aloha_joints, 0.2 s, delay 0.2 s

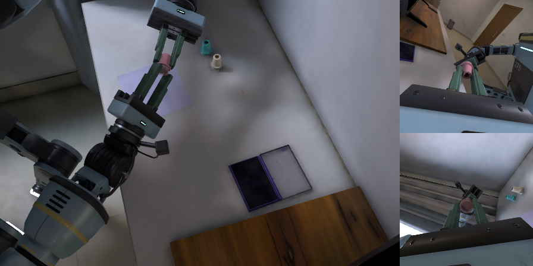R joints 89 -3 -90 83 44 19 74, 398 301 182, 2 96 29, 37 26 -89, 30. L joints -10 66 36 116 152 -63 -72, 387 335 186, 26 -95 -17, -87 -30 39, 21. Torso joints 185. Camera 705 -94 809, -24 43 -87, 88 48 -1
[-0.180, 1.158, 0.622, 2.024, 2.661, -1.098, -1.249, 0.19, 1.556, -0.058, -1.565, 1.453, 0.770, 0.331, 1.285, 0.27, 0.185]

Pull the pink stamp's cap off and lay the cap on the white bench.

[-0.179, 1.158, 0.622, 2.024, 2.662, -1.098, -1.249, 0.14, 1.564, -0.006, -1.572, 1.492, 0.767, 0.344, 1.297, 0.20, 0.185]
